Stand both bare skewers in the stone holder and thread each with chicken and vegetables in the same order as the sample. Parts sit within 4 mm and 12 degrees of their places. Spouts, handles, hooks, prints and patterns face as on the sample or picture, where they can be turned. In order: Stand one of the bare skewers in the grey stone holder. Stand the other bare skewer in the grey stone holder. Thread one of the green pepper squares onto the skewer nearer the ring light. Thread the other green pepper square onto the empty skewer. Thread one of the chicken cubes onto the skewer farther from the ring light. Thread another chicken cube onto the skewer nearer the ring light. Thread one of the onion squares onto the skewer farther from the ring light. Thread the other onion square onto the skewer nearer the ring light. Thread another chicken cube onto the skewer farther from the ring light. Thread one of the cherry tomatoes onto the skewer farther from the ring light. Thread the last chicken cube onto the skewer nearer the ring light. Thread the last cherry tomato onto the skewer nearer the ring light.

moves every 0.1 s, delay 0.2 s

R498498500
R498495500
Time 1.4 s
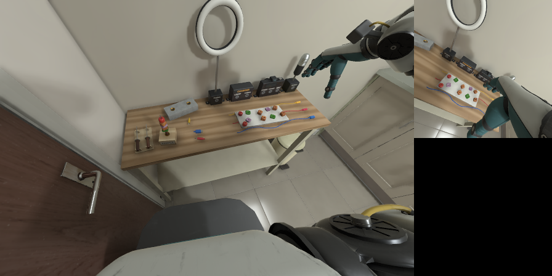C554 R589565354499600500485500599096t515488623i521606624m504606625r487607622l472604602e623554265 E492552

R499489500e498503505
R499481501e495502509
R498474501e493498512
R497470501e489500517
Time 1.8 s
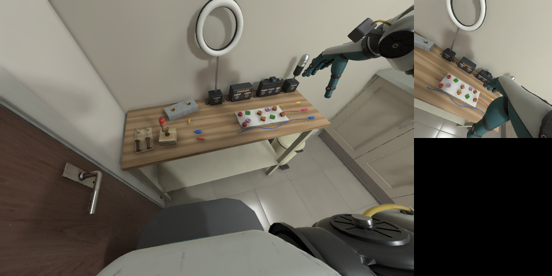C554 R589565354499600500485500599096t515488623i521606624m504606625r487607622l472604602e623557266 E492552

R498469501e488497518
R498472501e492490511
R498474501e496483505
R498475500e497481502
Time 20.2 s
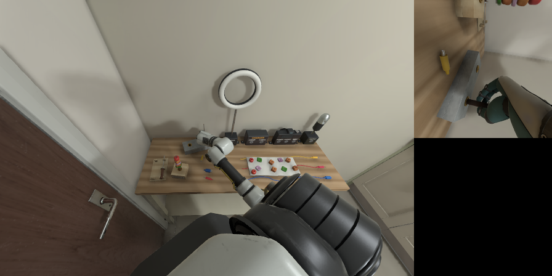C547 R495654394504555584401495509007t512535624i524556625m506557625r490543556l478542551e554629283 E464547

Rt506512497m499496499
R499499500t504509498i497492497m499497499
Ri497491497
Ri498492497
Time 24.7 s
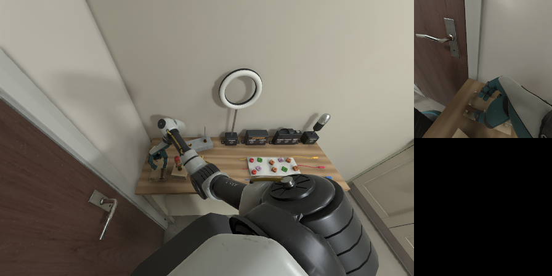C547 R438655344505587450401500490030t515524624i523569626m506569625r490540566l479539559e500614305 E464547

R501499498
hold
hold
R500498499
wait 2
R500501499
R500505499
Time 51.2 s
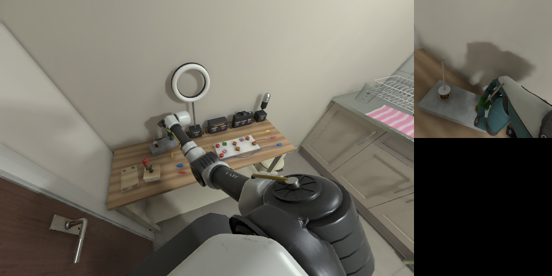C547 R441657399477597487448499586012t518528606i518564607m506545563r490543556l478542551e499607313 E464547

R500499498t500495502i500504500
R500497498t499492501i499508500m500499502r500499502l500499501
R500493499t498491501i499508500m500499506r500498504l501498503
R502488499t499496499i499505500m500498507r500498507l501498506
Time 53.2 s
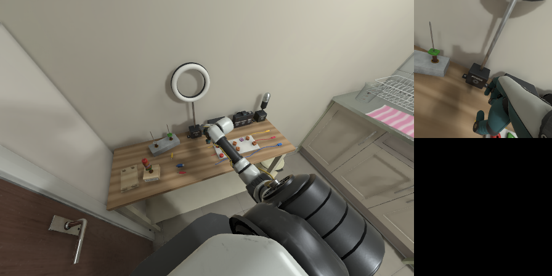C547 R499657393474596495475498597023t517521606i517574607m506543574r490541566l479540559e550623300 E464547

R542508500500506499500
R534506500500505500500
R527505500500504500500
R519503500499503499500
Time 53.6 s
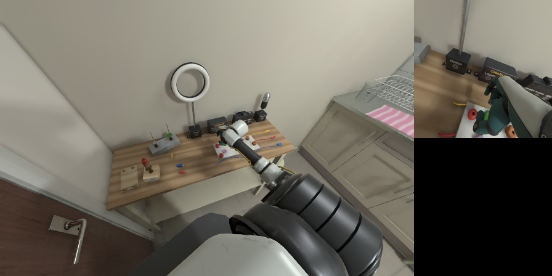C547 R519661394474597497484499599023t517521606i517574607m506543574r490541566l479540559e569617299 E464547

R512502500499502499500
R505499500
hold
hold
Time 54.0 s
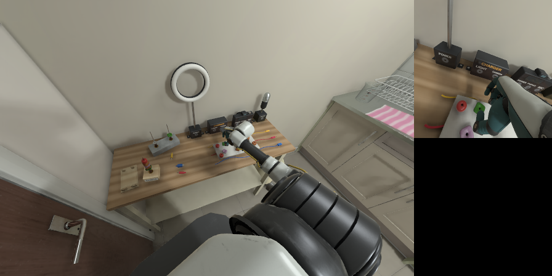C547 R526662394475597497488500599023t517521606i517574607m506543574r490541566l479540559e575613298 E464547

R499499499
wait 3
R498499500
hold
hold
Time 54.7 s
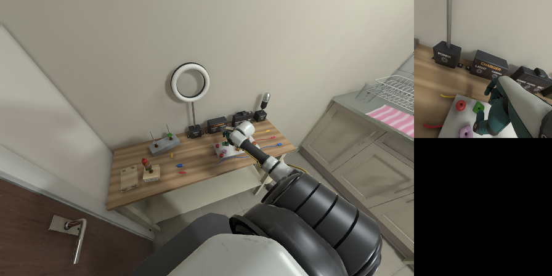C547 R526662394475597497488500599023t517521606i517574607m506543574r490541566l479540559e576612298 E464547

hold
R500501499
R500504499
R500509499
R500512499
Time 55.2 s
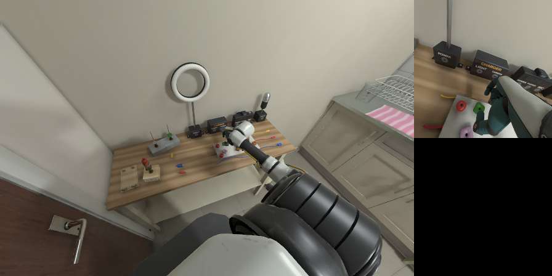C547 R526663395475597497488500599023t517521606i517574607m506543574r490541566l479540559e575613298 E464547

R500514499
R500514499501500500500t500505500i500495500
R500510499
R499506499i500495500
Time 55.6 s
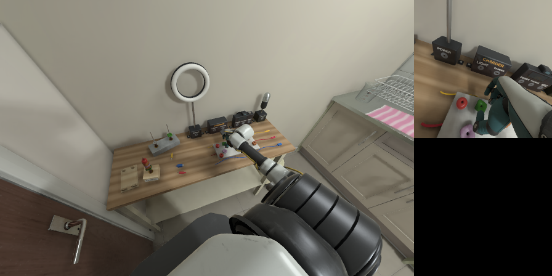C547 R526668394475597497488500599023t517521606i517574607m506543574r490541566l479540559e573615297 E464547

R499502499i501495500
Rt501501500i501495500
Rt501502500i501495500
Ri500498500
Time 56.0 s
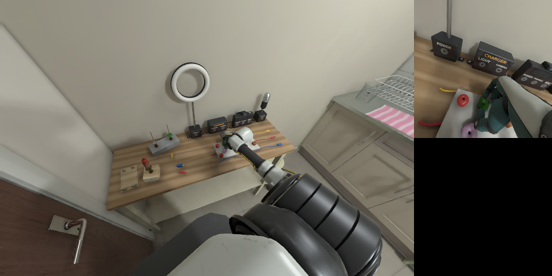C547 R526671394474597497488500599016t517525606i517568607m506543574r490541566l479540559e571616296 E464547

Rt500501499
Rt500503498i500496498m500500498r500500498l500500498
Rt500505498i501494497m500500497r500500497
Rm500500497l501500497
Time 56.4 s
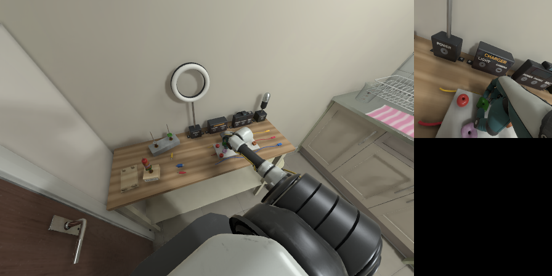C547 R526671394475597497488500599013t517526607i518565608m506543574r490541566l479540559e571616296 E464547

Rt500506498i501492497m500500497r500500497
Rm500500497r500500497l501500498
Rm500500497l500500498
R499498500m500500497r500500497l500500498
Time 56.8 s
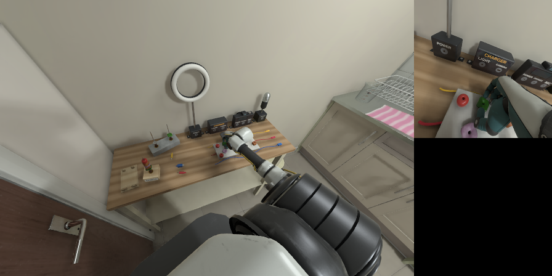C547 R526671394475597497488500599013t517526607i517565608m506543570r490541563l479540556e571616296 E464547

R499495500
R497490500500499500500m500500497r500501497l500501498
R493484500
R488478501500498500500
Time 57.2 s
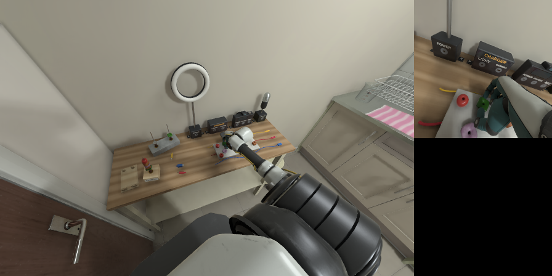C547 R526671395475597497488500599013t517526607i517565608m506543567r490540559l479540554e572616297 E464547

R482473502500496500500m500501498r499501498l500501499
R474470502501495501500
R466468502501494501500
R459468501500493500500
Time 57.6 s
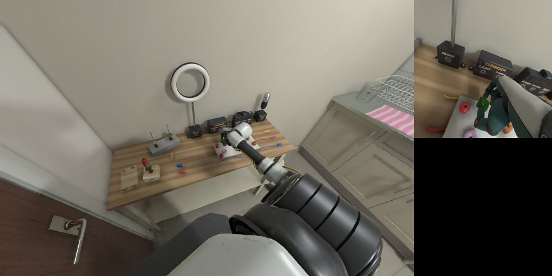C547 R522663395475597496485500599013t517526607i517565608m506544564r490541557l479541552e572615299 E464547

R452470499500492500500
R448474497501492500500
R445477495501492500500
R445479495500491500500
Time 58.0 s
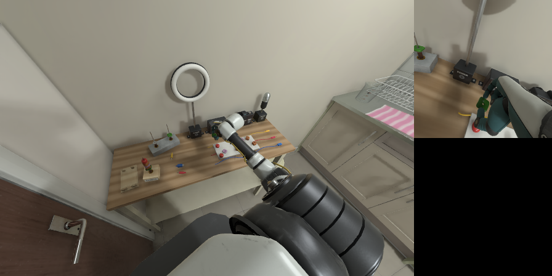C547 R507651396474597495476499597013t517526607i517565608m506544563r490542556l478542552e561618303 E464547

R444480494500491501500
R445480494500491501500
R445479494500491500500
R445477494500491500500
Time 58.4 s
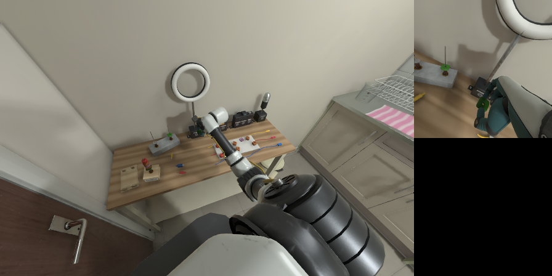C547 R485643394475596492464498593013t517526607i517565608m506544563r490542556l478542552e540621306 E464547

R446476494500492500500
R446476493501492500500
R446479492501492500500
R446483491500492500500
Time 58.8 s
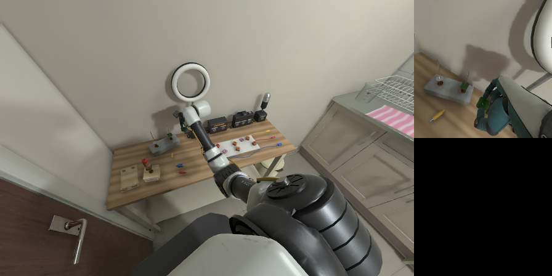C547 R463635391476596489453498588013t517526607i517565608m506544563r490542556l478542552e518618308 E464547

R446488490500492500500
R449493490500493499500
R455497490500494499500
R462500492500495499500
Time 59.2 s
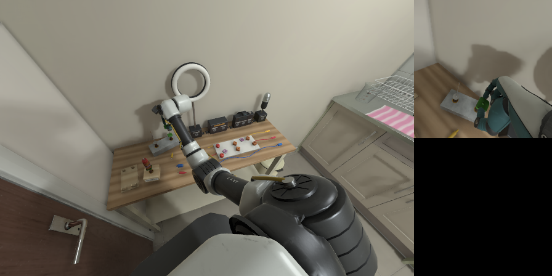C547 R441628388477596486443498582013t517526607i517565608m506544563r490542556l478542552e499610309 E464547

R470502493500496500500
R479502494500497500500
R487502495
R494501497
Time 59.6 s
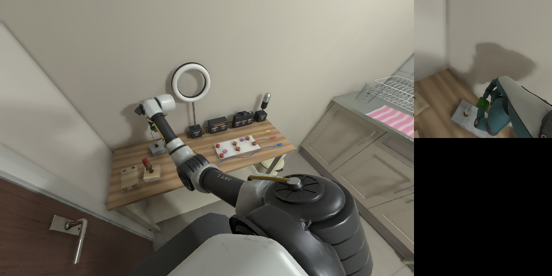C547 R425629385480597484437500578013t517526607i517565608m506544563r490542556l478542552e489603308 E464547

hold
R499499498
hold
hold
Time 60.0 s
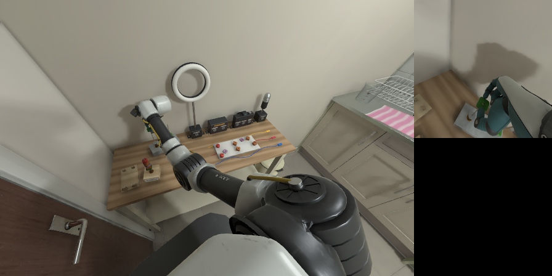C547 R422630384480597484436500577013t517526607i517565608m506544563r490542556l478542552e487602308 E464547

hold
Rt499506496i501493497m500501500r500501499l500500499
R501498498
hold
R501498498
hold
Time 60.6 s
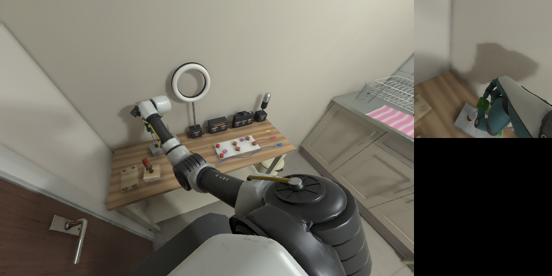C547 R421630384480597484436500577013t516527607i517565608m506545563r490543556l478542551e487602307 E464547

hold
R500499498t501507497i502491496
R500500498t501509496i502489495
R500502498i502488495
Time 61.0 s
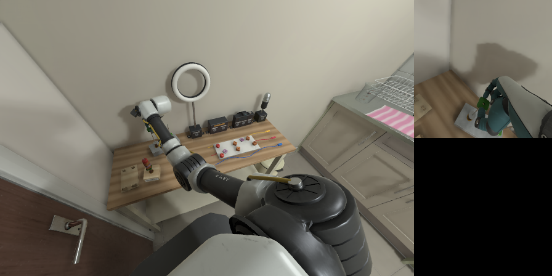C547 R422630384480597484436500577013t516527607i517566608m506545563r490543555l478542551e487602307 E464547

R499504497
R499507497
R499510498
R500512499t501510495
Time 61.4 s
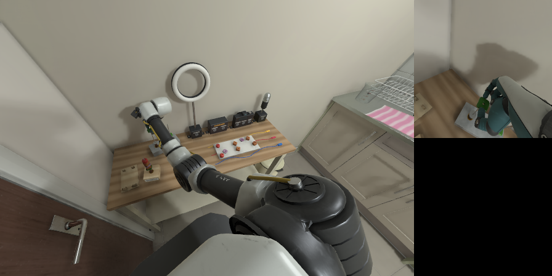C547 R422631384480597484436500577013t516527607i517565608m506545563r490543555l478542551e487603307 E464547

R501514498
R501516498
R500518498
R500518499
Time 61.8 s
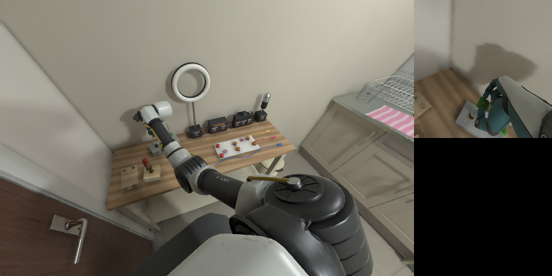C547 R422636384480597484436499577013t516527607i517565608m506545563r490543555l478542551e488604307 E464547

R500518498
R500518498
R500518498
R500518498
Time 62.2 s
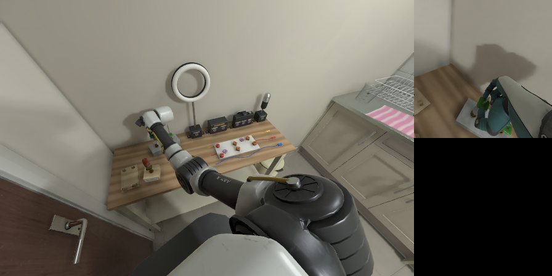C547 R422643384480597484436499577013t516527607i517565608m506545563r490543555l478542551e489605306 E464547

R500518498
R501518498
R501517499
R501516499
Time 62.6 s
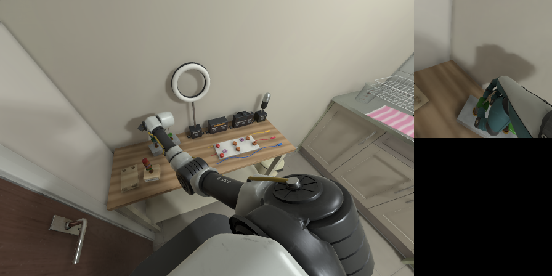C547 R421650384480597484436499577013t516527607i517565608m506545563r490543555l478542551e489606306 E464547

R500513498
R500509498
R500507498
hold
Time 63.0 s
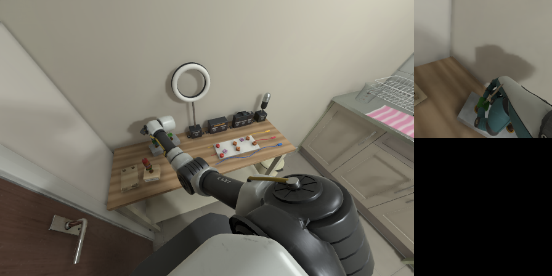C547 R421656384480597484436499577013t517527607i517565608m506545563r490543555l478542551e489606306 E464547

hold
hold
hold
hold
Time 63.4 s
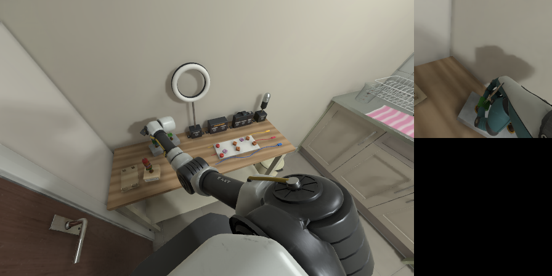C547 R421656384480597484436499577012t517528606i518564607m506545563r490543555l478542551e489606307 E464547

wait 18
Rt499508497
Ri502490496
R501503498t500503499i501496499
R501502498t500499500i500501500
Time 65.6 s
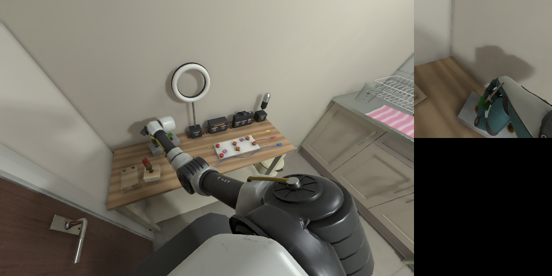C547 R421656384480597484436499577012t517528606i518564608m506545563r490543555l478542551e489605307 E464547

R501500498t500497500i499502500
R500499498t499495500i499504500
R500497498t499488502i498512500m500499504r500499502l500499501
R500494498t498489501i499512500m500498507r500498506l501498505
